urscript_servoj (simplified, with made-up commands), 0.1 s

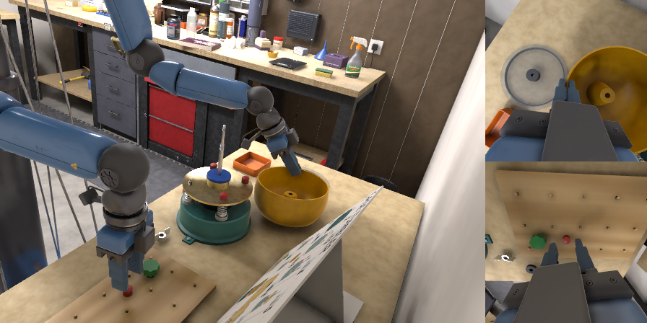R joints -12 17 70 0 -87 0, 529 -121 58, 0 0 -100, 21 -98 0, 36. L joints 18 15 71 -6 -52 3, 623 408 92, 52 25 -82, 33 -94 -8, 6. Torso joints 845. Camera 904 -464 572, -40 79 -47, 85 51 12
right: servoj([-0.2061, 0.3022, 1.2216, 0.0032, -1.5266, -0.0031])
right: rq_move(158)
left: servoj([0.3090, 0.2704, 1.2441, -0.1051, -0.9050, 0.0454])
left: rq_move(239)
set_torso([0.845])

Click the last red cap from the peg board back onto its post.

right: servoj([-0.2061, 0.3141, 1.1488, 0.0033, -1.4657, -0.0009])
left: servoj([0.3109, 0.2689, 1.2480, -0.0977, -0.9061, 0.0426])
left: rq_move(255)
